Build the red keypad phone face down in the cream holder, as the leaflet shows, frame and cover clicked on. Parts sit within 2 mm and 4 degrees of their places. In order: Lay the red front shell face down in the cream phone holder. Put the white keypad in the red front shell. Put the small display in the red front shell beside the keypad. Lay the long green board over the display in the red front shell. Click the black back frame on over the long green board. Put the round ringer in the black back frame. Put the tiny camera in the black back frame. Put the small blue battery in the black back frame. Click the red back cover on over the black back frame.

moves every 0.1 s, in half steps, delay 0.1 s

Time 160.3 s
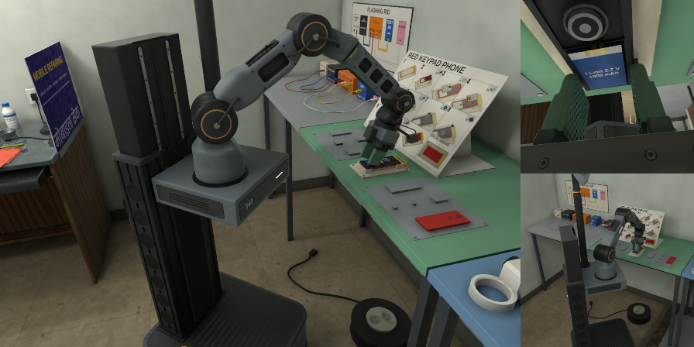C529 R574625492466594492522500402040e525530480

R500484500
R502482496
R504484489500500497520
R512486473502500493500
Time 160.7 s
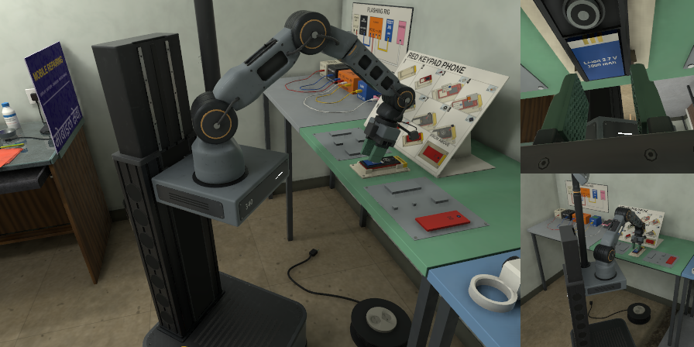C529 R575622491467594492522500402040e523528479

R517486454504500486500
R524488430505500481500
R531488414506500475500
R536492405506500472500
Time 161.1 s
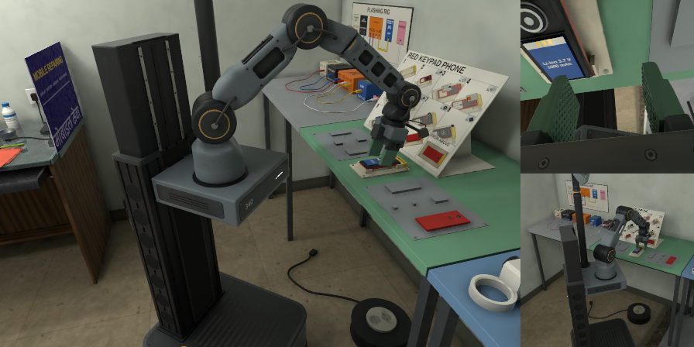C529 R580619477481598496522501402060e521523471

R539496398505500471500
R539498398505500471500
R539498398506500469500
R539500398506500469500
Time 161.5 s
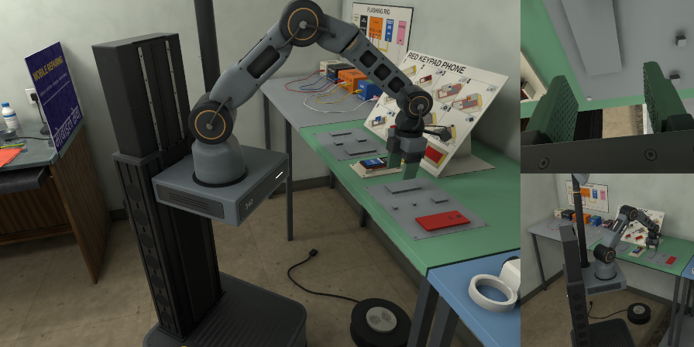C529 R589618454503600501522500402060e519520460

R539504398505500471500
R537514399506500472500
R535524403506500472500
R532530415506502475500
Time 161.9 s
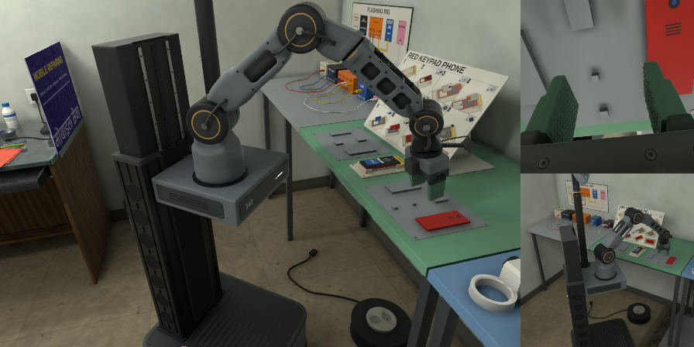C529 R597621431524597506522500402060e519524448

R525532432504502479500
R516524459502500486500
R508514481
hold
